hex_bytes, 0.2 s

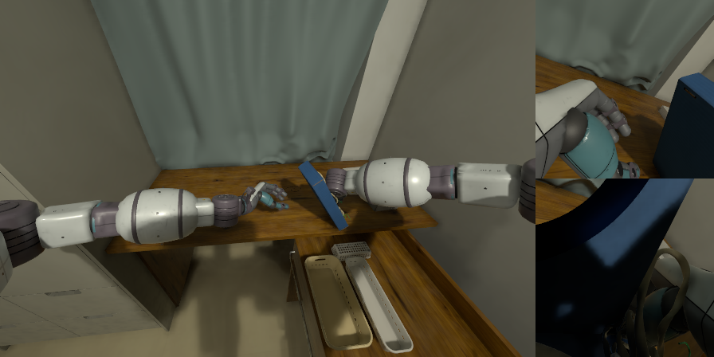R 313 608 623, 1 100 1, 66 -1 75, 0, tips 22 57 152, 23 83 156, 9 54 85. L 61 480 526, 87 48 10, 11 0 -99, 41, tips 21 -27 153, 30 -88 154, 6 -89 154. Base. Head 0 36. Camera 751, 0 58 81, 100 0 0

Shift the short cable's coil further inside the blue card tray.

8077F97F1800800800FFF8008008008008008008008008008D482188881E8E27EAA91800800800800800800800800800800800800800800
